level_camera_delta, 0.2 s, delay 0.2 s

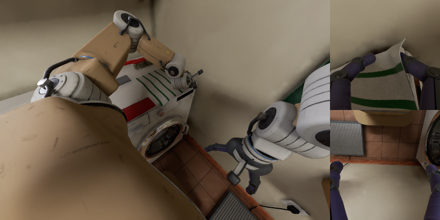R 193 381 86, 0 100 0, -61 0 79, 126, tips 0 -74 146, 0 74 147. L 170 397 586, 44 47 76, 51 57 -65, 29, tips 0 24 146, 0 -22 147. Camera 427, 0 76 65, 100 0 0

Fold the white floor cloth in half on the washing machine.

R500500500500500500500 L511503504497500497487t500494501i500508500
